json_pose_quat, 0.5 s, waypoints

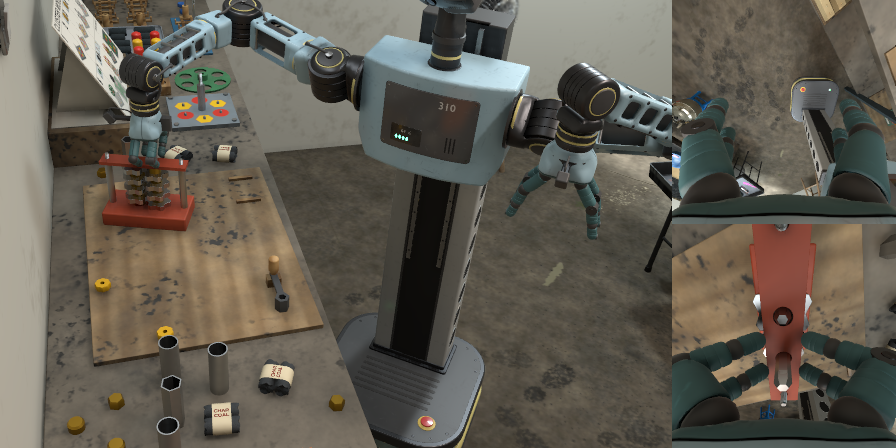R 290 -566 153, 0 0 -100, -94 -35 0, 30, tips 19 -23 109, 19 23 109, -19 23 109, -19 -23 109. L 376 293 364, 0 0 -100, 0 -100 0, 112, tips 19 66 131, 19 -66 131, -19 -66 131, -19 66 131. Base. Camera 1447 324 1051, -75 -29 -59, -40 92 6
{"right": {"position": [0.290, -0.566, 0.153], "rotation": [0.000, -0.821, 0.571, 0.001], "gripper": 0.030, "thumb": [0.019, -0.023, 0.109], "index": [0.019, 0.023, 0.109], "middle": [-0.019, 0.023, 0.109], "ring": [-0.019, -0.023, 0.109]}, "left": {"position": [0.376, 0.293, 0.364], "rotation": [0.001, -1.000, 0.000, 0.001], "gripper": 0.112, "thumb": [0.019, 0.066, 0.131], "index": [0.019, -0.066, 0.131], "middle": [-0.019, -0.066, 0.131], "ring": [-0.019, 0.066, 0.131]}, "base": [0.000, 0.000, 0.000]}

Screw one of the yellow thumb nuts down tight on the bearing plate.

{"right": {"position": [0.289, -0.566, 0.158], "rotation": [0.002, -0.821, 0.571, 0.002], "gripper": 0.041, "thumb": [0.019, -0.029, 0.113], "index": [0.019, 0.028, 0.113], "middle": [-0.019, 0.028, 0.112], "ring": [-0.019, -0.028, 0.113]}, "left": {"position": [0.376, 0.294, 0.364]}}
